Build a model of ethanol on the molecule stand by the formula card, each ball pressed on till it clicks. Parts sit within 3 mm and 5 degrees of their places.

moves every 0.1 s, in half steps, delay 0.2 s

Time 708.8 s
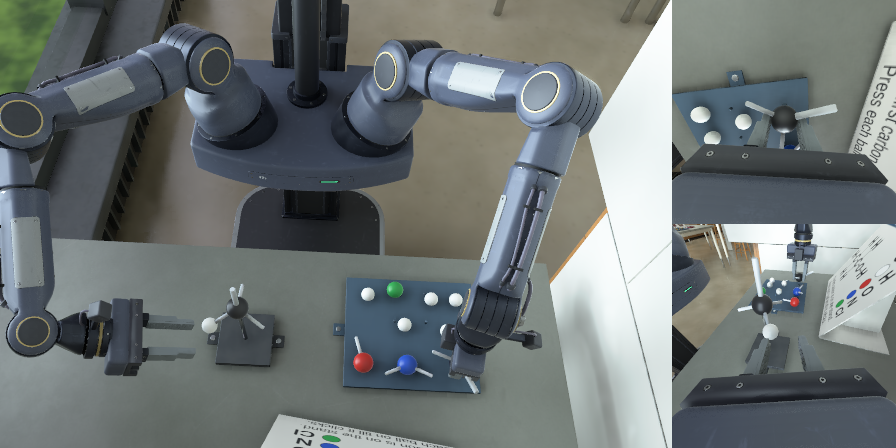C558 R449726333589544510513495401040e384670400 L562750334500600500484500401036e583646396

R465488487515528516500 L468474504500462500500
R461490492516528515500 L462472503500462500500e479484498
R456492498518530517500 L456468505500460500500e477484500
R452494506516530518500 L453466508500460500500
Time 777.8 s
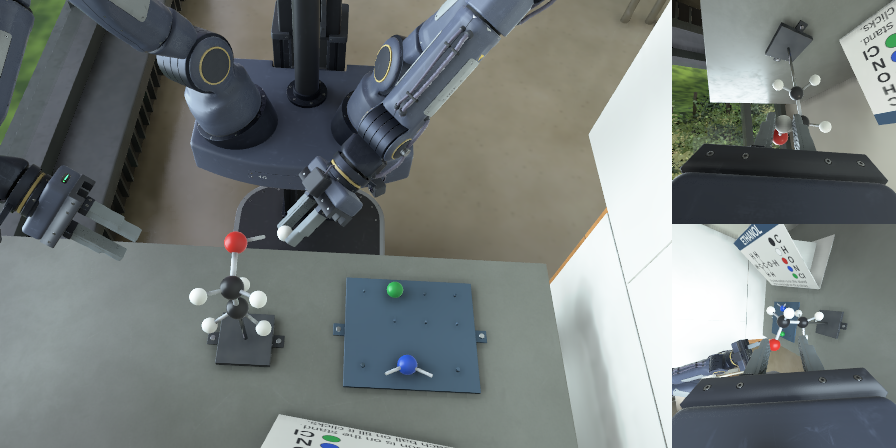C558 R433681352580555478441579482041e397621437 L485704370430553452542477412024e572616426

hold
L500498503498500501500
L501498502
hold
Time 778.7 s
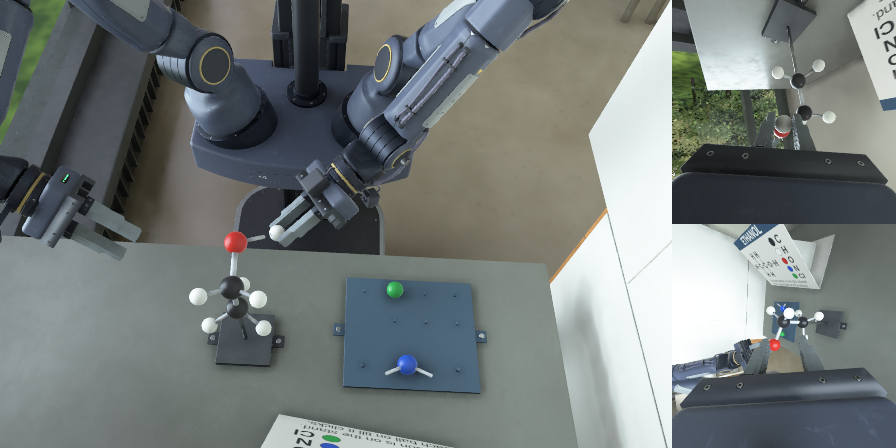C558 R433681352580555478441579482041e397621437 L482703370426546451542475413024e571618422

L482494496
L481494494
L482494493
L480494493
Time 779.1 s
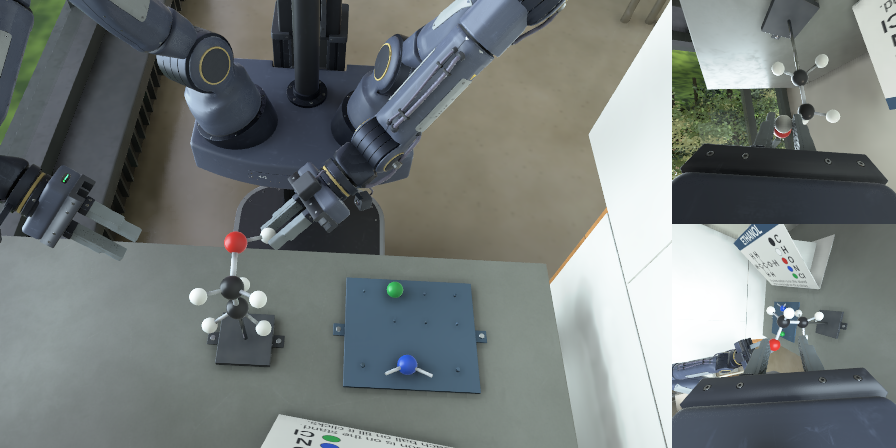C558 R433681352580555478441579482041e397621437 L478703368426546451542475413024e569618420

L480492493
L481494492
hold
hold
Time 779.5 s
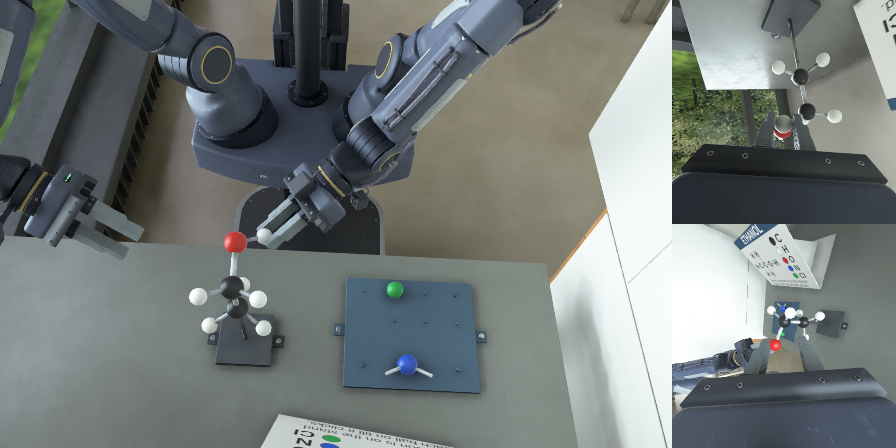C558 R434681352580555478441579482041e397621437 L478703368426547451542475413024e568617420

L496496498
L507500502
L508500504
hold
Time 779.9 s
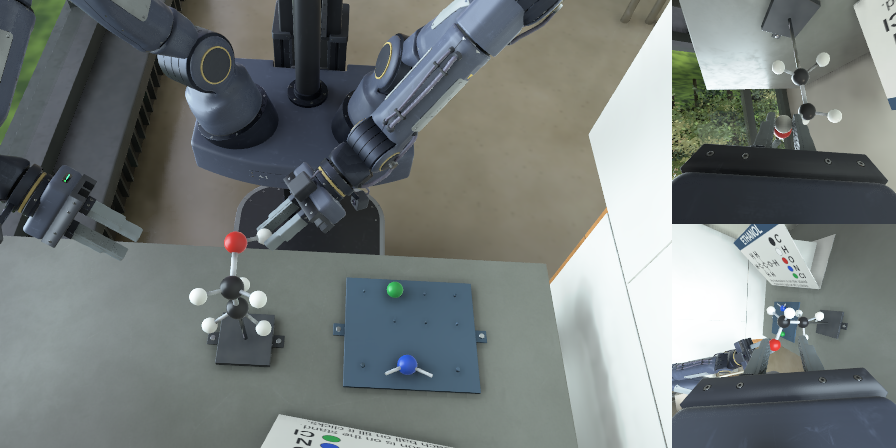C558 R433682352580555477441579482041e397621437 L478703368426546451541475413024e569618420

hold
hold
L506500505500500500516
hold
hold
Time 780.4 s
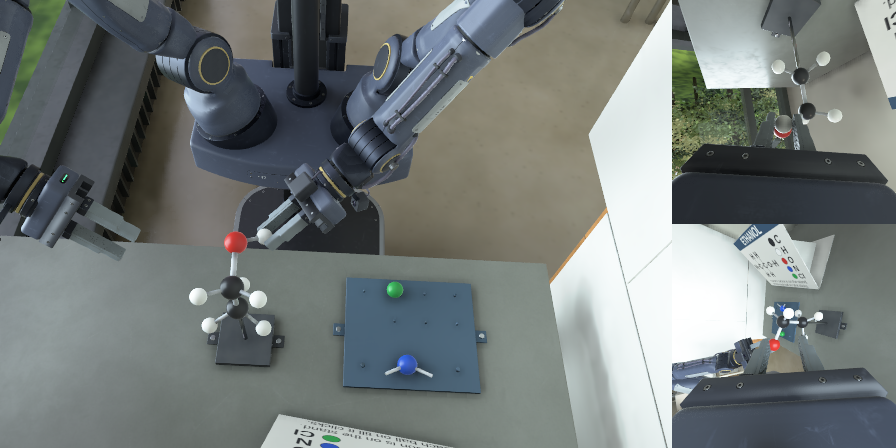C558 R433682352580555478441579482041e397621437 L478703368425545451541475413024e569618420

L508500504
hold
hold
hold
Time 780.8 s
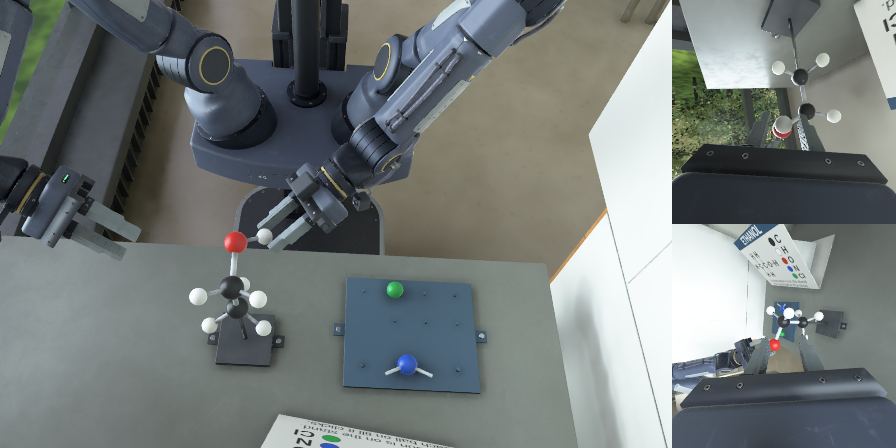C558 R433681352580555478441579482041e397621437 L479703368425546451542475413040e569618421

hold
L509498506500498500500
L520496507501494502500
L540494507504488502500
L561492504506482501500
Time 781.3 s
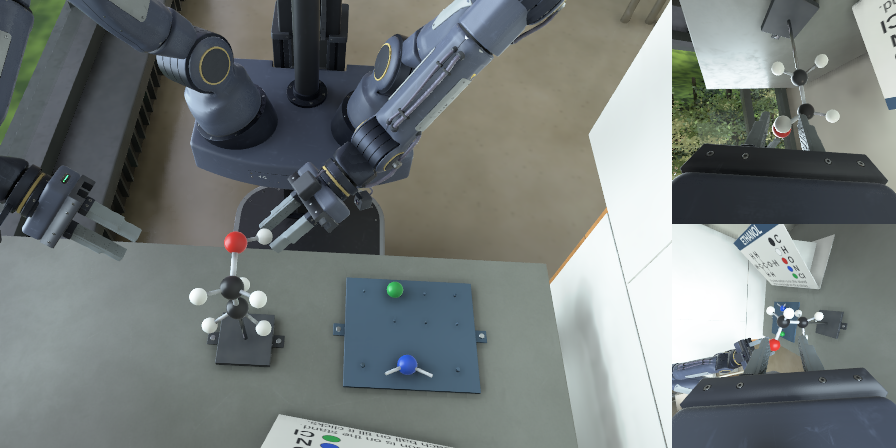C558 R433682352580555478441579482041e397621437 L481703369426546450543475413040e570617422

L578492501508476501500
L591490494511470502500
L592490493511470502500
L585490493508472501500
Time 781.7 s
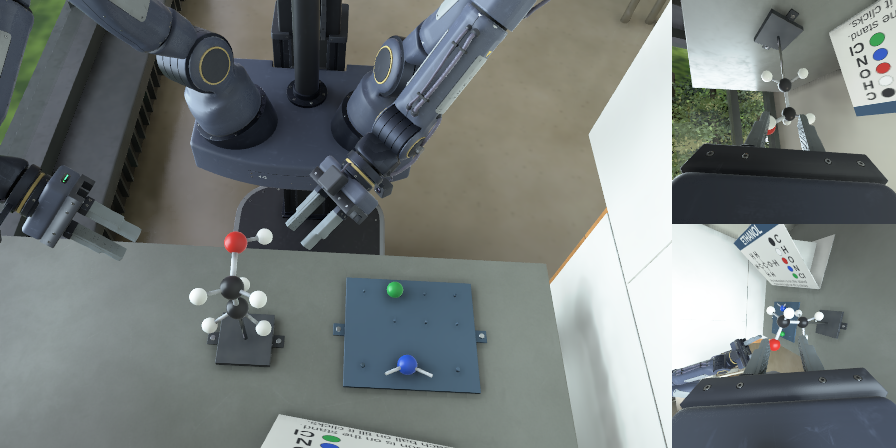C558 R433681352580555478441579482041e397621437 L496701368435548441558481421040e574614437

L564492495506476501500
L538494497506484501500
L519496498
hold
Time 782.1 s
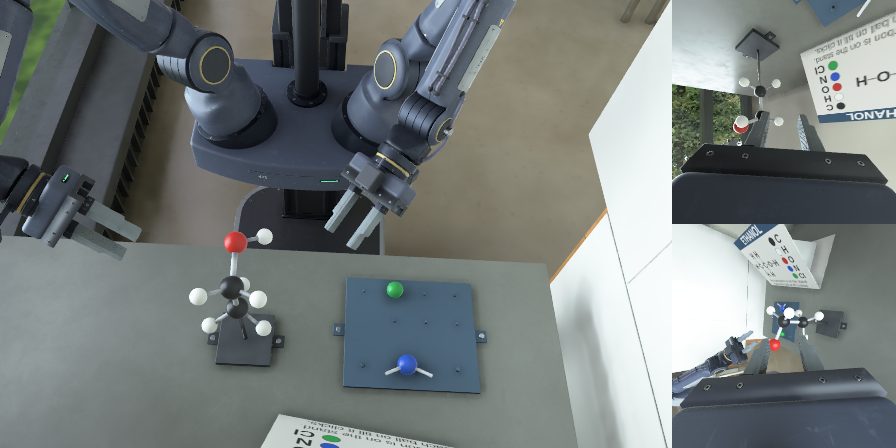C558 R433681352580555478441579482041e397621437 L510700367445551434571486431040e572611449

hold
hold
hold
hold
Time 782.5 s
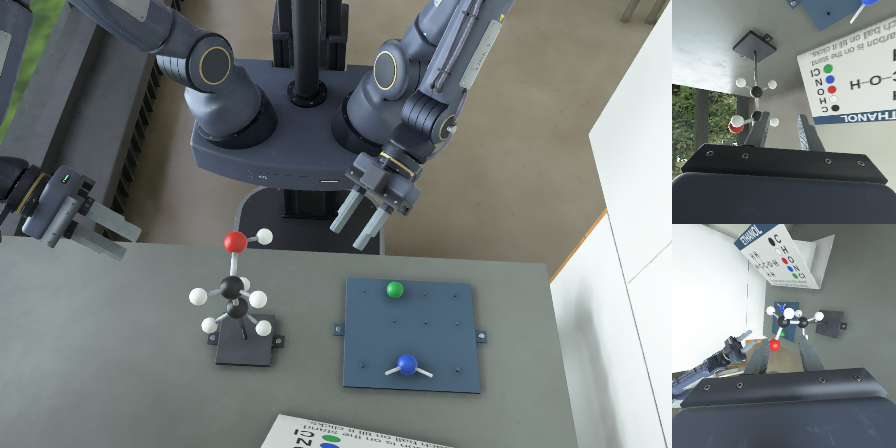C558 R433681352580555478441579482041e397621437 L511699367446551434571486431040e572611450

hold
hold
hold
hold
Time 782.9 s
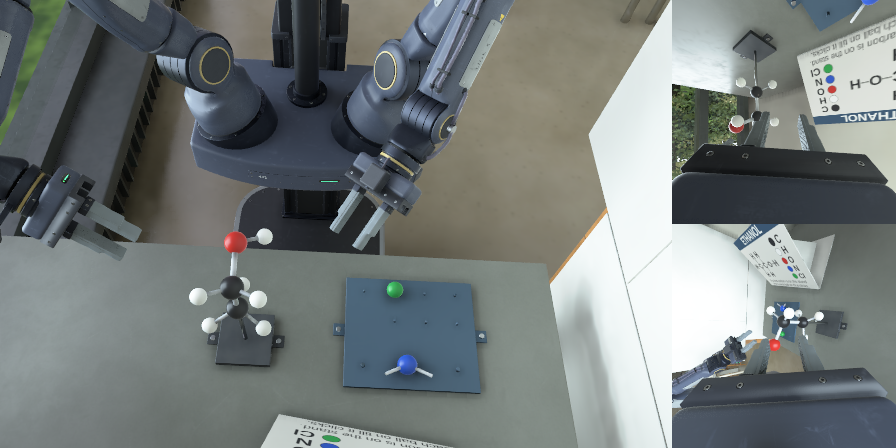C558 R433681352580555478441579482041e397621437 L511699367446551434571486431040e572611450

hold
hold
hold
hold
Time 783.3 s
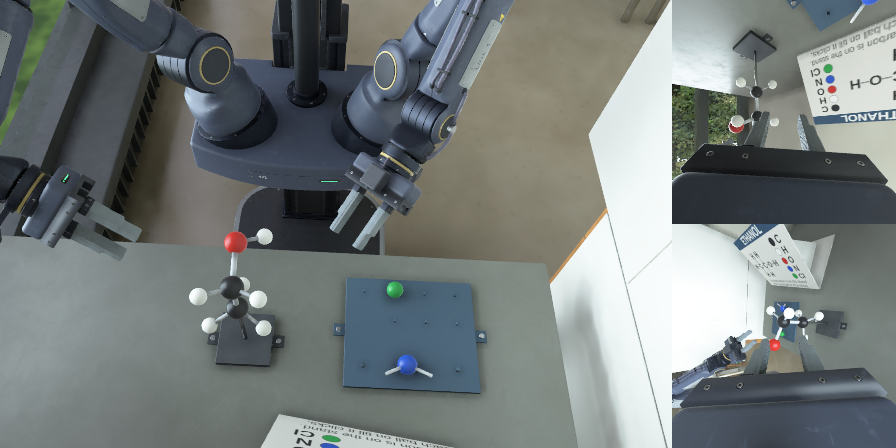C558 R433681352580555478441579482041e397621437 L511699367446551434571486431040e572611450

done
